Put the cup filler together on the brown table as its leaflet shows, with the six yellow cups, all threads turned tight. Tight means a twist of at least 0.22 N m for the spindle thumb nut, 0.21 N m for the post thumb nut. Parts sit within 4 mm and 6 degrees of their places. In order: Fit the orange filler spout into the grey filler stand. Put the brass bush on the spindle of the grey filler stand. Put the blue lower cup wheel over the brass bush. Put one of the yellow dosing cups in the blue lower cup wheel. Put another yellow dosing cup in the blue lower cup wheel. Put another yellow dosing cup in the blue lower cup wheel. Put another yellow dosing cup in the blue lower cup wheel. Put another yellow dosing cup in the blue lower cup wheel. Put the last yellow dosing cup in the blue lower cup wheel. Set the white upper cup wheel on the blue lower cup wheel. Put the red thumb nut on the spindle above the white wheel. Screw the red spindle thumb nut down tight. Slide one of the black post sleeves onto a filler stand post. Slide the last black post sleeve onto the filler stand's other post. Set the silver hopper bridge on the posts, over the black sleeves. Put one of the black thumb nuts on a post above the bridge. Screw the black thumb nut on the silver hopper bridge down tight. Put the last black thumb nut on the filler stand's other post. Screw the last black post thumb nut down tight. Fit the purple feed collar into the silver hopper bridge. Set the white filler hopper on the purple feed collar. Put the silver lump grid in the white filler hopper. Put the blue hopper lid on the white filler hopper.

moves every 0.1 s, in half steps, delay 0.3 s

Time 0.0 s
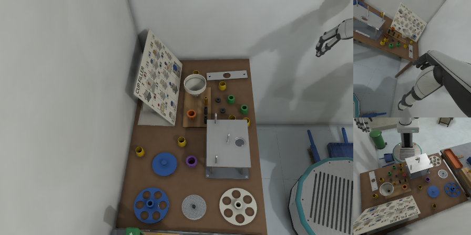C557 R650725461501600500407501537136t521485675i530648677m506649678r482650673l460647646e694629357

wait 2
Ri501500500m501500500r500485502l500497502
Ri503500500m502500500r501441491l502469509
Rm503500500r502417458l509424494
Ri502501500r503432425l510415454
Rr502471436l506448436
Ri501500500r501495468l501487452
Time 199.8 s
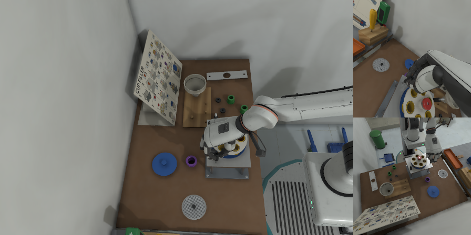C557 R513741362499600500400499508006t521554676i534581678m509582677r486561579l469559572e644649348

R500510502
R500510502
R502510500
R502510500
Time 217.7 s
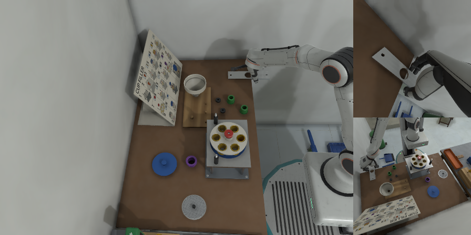C557 R578790501524597498508500600060t522526677i533608678m509608678r486557594l470556584e609668396

Rt500504500i500495500m500496500
Rt500504500i500499500m500496500
R500498498t500499500m500496500
Rt500505499i500496499m500498499
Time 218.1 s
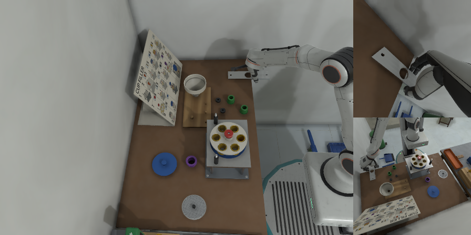C557 R578790501524597498508500600054t522529677i533604678m509605678r486557594l470556585e609668396

Rt501516497i499490498m500494498r500500497l500500497
Rt502528493i499486497m499489496r500500496l500500496
Rt502530492i499485497m499487496r500500496l501500496
Ri498484497r500500496l501501496
Rr500500496
Rr500501496l501501497
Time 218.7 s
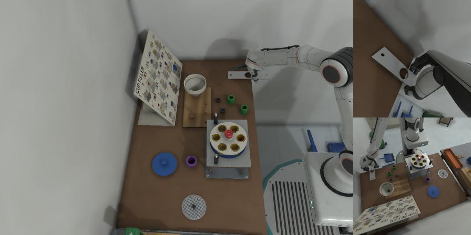C557 R578790501524597498508500600048t522532676i534602678m509602677r486557591l470556582e609669396

Rr500501496l500501497
hold
R500496498500502500500m500487496r499501496l500501497
R500490498
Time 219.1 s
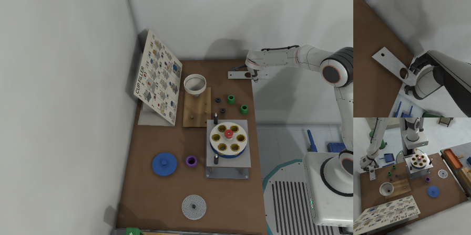C557 R578790501524597498508500600048t521532676i533601678m509602677r486557586l470557578e609669396

R500484498r499501497l500501497
R500474498
R500468498r500502499l500501499
R500456498
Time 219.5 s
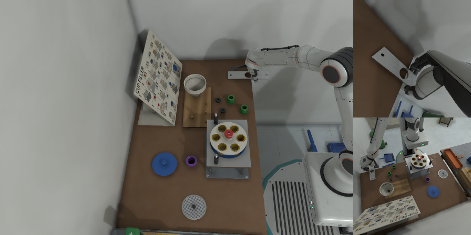C557 R578790501524597498509500600048t521532676i533601678m509602677r486558582l470558574e609668396

R498450496
R495440491500494502500r500502499
R493436485500488502500
R488428475500484502500
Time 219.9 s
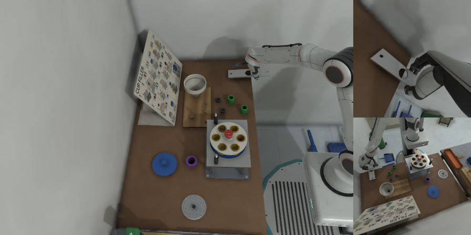C557 R578784500525597498509500600048t521532676i533602678m509602677r486560580l469560572e611666393

R483424466498480500500
R478426458498478500500
R473430449498476502500
R468436441500474502500
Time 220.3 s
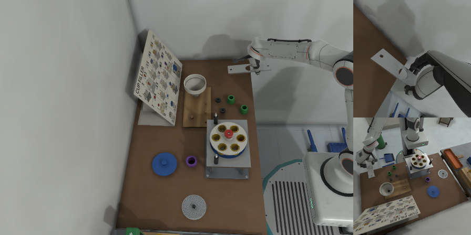C557 R576770497524597500501500600048t521532676i533602678m509602677r486561579l469560572e615661386

R464438436500472502500
R464446434498472502500
R462450434496472502500
R463454432496472502500
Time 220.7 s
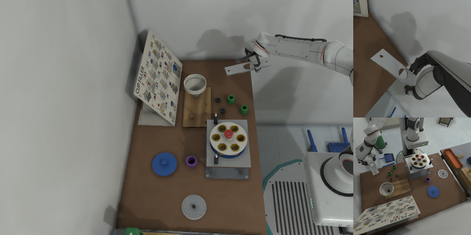C557 R570756487524597504482500598048t521532676i533602678m509602677r486561579l469560572e621655374

R461456428496470504500
R461460428496470504500
R459460428498470502500
R459462428498470502500
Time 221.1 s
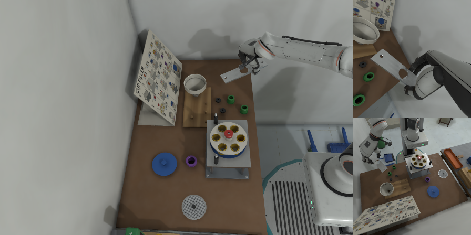C557 R561745473522597509461500592048t521532676i533602678m509602677r486561579l469560572e627651363

R459462426496468504500
R459466426496468504500
R459466426496470502500
R457468425496470502500
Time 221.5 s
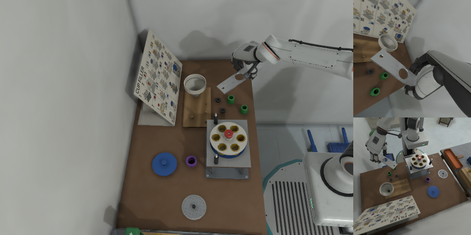C557 R552737458519597514441500581048t521532676i533602678m509602677r486561579l469560572e634649354

R457470425496470504500
R457472423496470504500
R457474423496470502500
R457478425496470502500
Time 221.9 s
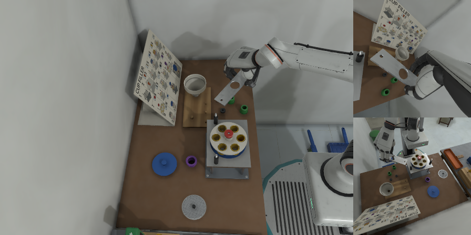C557 R543730442515597517424501565048t521532676i533602678m509602677r486561579l469560572e639649349

R455480423496470502500
R455482423496472504500
R455486423496474504500
R457494425496474502500
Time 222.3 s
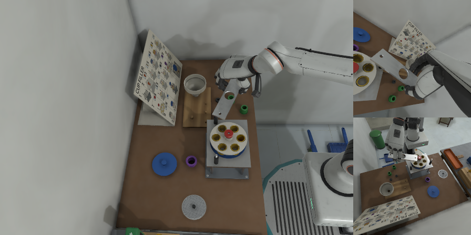C557 R533725426511598519411501545048t521532676i533602678m509602677r486561579l469560572e643649346

R459504428496476502500
R462516434496478502500
R469526445496482502500
R478534460496484502500
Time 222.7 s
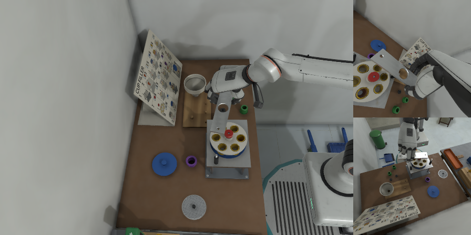C557 R523722410506598520403501526048t521532676i533602678m509602677r486561579l469560572e644649347

R485538470496488502500
R490536483498492502500
R495532491
R498522496
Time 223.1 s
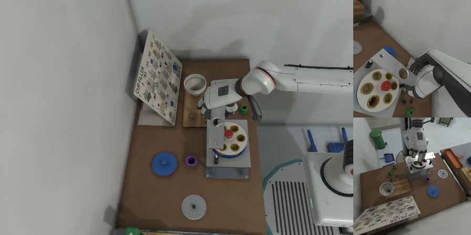C557 R516727397503598520401501512048t521532676i533602678m509602677r486561579l469560572e642649348

R502516498498500502500
R502508500
hold
Rt504529493i499483496m499487497
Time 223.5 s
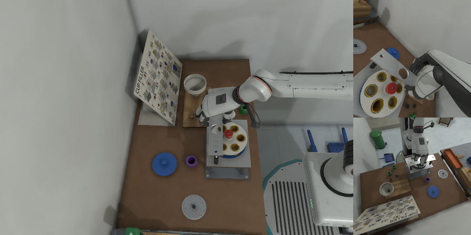C557 R514734395502598519400501508048t521532676i533602678m509602677r486561579l469560572e640649349

hold
hold
hold
R502498500
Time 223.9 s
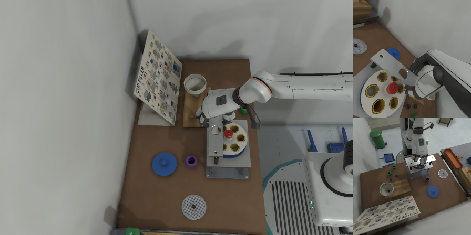C557 R514735395502598519400500508048t522532676i534602678m509602677r486561579l469560572e640649349

R502500502
hold
hold
hold
R502500500498500500500
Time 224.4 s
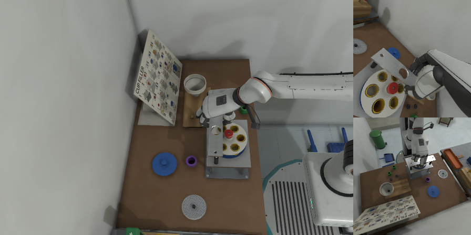C557 R514736395502598519400500508048t523532676i534601678m509601677r486561579l469560572e640649349

R502504498498498498500
R502506498498496496500t502529493m500488497
R502508498498496498500
R502508500
R502506500
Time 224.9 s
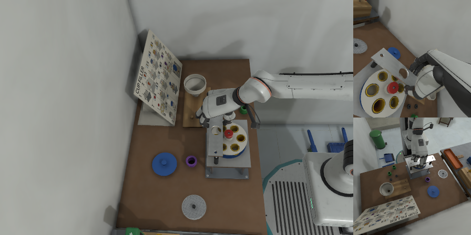C557 R514736395502598518400501507048t523532676i534601678m509601677r486561579l469560572e639649349

R502504500
R502502500
R502502500
R502502500
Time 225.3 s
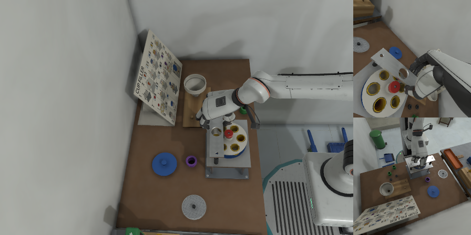C557 R514738395503598518400502505048t522532676i534601678m509601677r486561579l469560572e638649349

R502504500
R500506500
R500508500
R502508498
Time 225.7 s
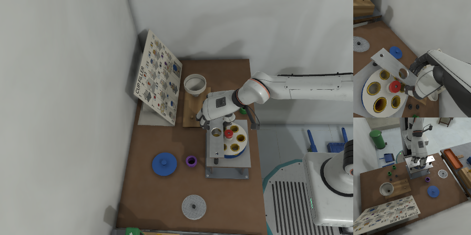C557 R514740395503598518400502505048t522532676i534601678m509601677r486561579l469560572e638649349

R502508498
R500508500
R502508500
R502508500
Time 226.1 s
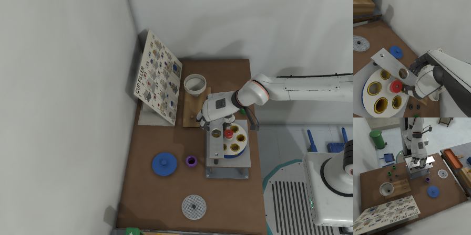C557 R514742395503598518400502506048t522532676i534601678m509601678r486561579l469560572e638649350

R502508500
R502506500
R502502500
R502502500
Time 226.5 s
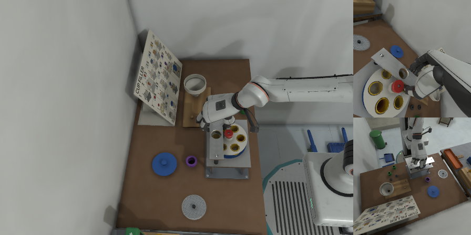C557 R514744395503598518400502506048t522532676i534601678m509601678r486561579l469560572e637649350

R500502500
hold
hold
R502498500
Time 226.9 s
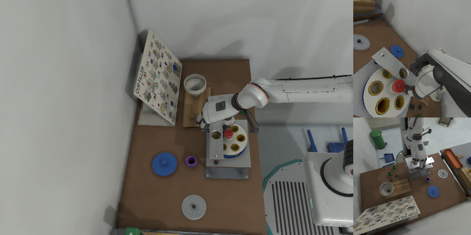C557 R514745395503598518400502506048t522532676i534602678m509601678r486561579l469560572e637649350

Rt501529493
Rt500522495i498487497m500491497
Rt500507499i499496499m500497499
Rt500499500i500501500m500501500
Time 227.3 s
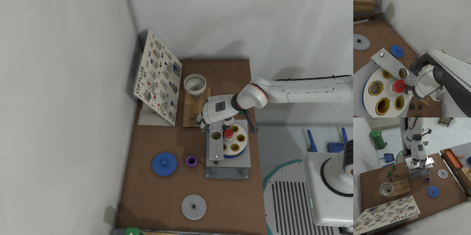C557 R514746395503598518400502505048t522532676i534601678m509601678r486561579l469560572e636649350

Rt500499500i500501500m500501500
R502500500t500499500i500502500m500502500
Rt500498500i500502500m500502500
Rt500495500i500505500m500506500r500499502l500499502
